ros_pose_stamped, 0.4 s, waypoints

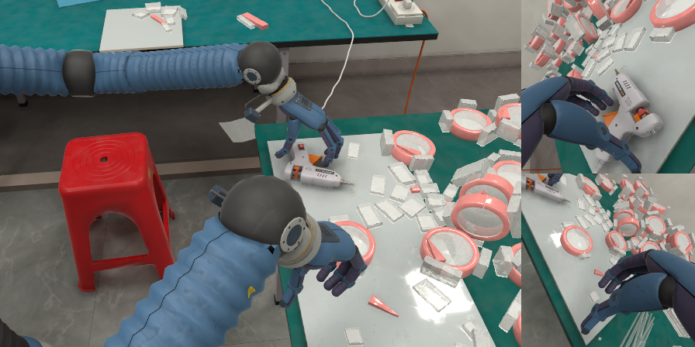R 892 -206 157, -5 -2 -100, 90 43 -5, 52, tips 15 5 144, 23 73 142, 6 73 142, -10 73 137. L 966 208 34, 0 0 -100, -95 31 0, 90, tips 15 10 141, 23 -93 142, 6 -97 142, -11 -94 137. Camera 777 -581 742, 9 72 -69, 99 -12 1
right_pose: {position: {x: 0.8915, y: -0.2055, z: 0.1566}, orientation: {x: -0.532, y: -0.846, z: 0.021, w: 0.017}}
right_gripper: {position: 0.0523}
right_thumb: {thumb_x: 0.0152, thumb_y: 0.0055, thumb_z: 0.1435}
right_index: {index_x: 0.0229, index_y: 0.0727, index_z: 0.1423}
right_middle: {middle_x: 0.0059, middle_y: 0.0730, middle_z: 0.1421}
right_ring: {ring_x: -0.0104, ring_y: 0.0732, ring_z: 0.1374}
left_pose: {position: {x: 0.9664, y: 0.2080, z: 0.0337}, orientation: {x: -0.588, y: 0.809, z: 0.001, w: 0.002}}
left_gripper: {position: 0.0902}
left_thumb: {thumb_x: 0.0150, thumb_y: 0.0103, thumb_z: 0.1415}
left_index: {index_x: 0.0231, index_y: -0.0929, index_z: 0.1421}
left_middle: {middle_x: 0.0057, middle_y: -0.0969, middle_z: 0.1419}
left_ring: {ring_x: -0.0108, ring_y: -0.0940, ring_z: 0.1374}

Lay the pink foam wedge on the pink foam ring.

right_pose: {position: {x: 0.9779, y: -0.1750, z: 0.1094}, orientation: {x: -0.469, y: -0.883, z: 0.025, w: 0.017}}
right_gripper: {position: 0.0450}
right_thumb: {thumb_x: 0.0151, thumb_y: 0.0105, thumb_z: 0.1436}
right_index: {index_x: 0.0229, index_y: 0.0716, index_z: 0.1423}
right_middle: {middle_x: 0.0059, middle_y: 0.0720, middle_z: 0.1421}
right_ring: {ring_x: -0.0104, ring_y: 0.0729, ring_z: 0.1374}
left_pose: {position: {x: 0.9479, y: 0.2165, z: 0.1017}, orientation: {x: -0.588, y: 0.809, z: 0.002, w: 0.002}}
left_gripper: {position: 0.0886}
left_thumb: {thumb_x: 0.0152, thumb_y: 0.0106, thumb_z: 0.1415}
left_index: {index_x: 0.0231, index_y: -0.0923, index_z: 0.1421}
left_middle: {middle_x: 0.0057, middle_y: -0.0939, middle_z: 0.1419}
left_ring: {ring_x: -0.0109, ring_y: -0.0942, ring_z: 0.1374}
